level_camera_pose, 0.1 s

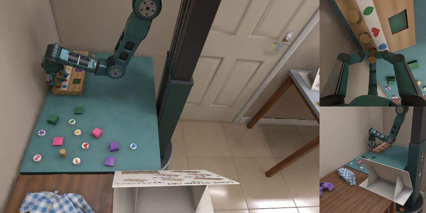R -411 843 797, -4 100 2, 67 4 -74, 17, tips 0 -18 151, 13 7 151, -15 9 151. Base. Camera 919, 13 77 63, 99 -16 0
R397711449496600502567504426017t500500500i500500500m500500500 B500500500

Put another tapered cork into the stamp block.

R397714449496600502567504426002t500508496i488493493m512493494
